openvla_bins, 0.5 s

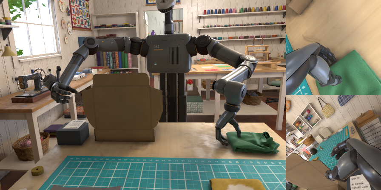R -343 -7 1053, 94 27 -21, -28 24 -93, 45, tips 17 16 124, 26 77 125, 6 78 124, -15 77 121. L 397 191 984, 49 86 11, 85 -45 -29, 46, tips 17 -15 124, 26 -78 125, 6 -78 125, -15 -78 121. Base. Camera 470, -4 -97 -24

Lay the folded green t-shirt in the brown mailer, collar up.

128 128 128 128 128 128 119 128 128 128 128 128 128 128 128 128 128 128 128 128 130 129 128 128 128 125 128 128 128 128 126 128 128 128 128 128 128 128 128 128 128
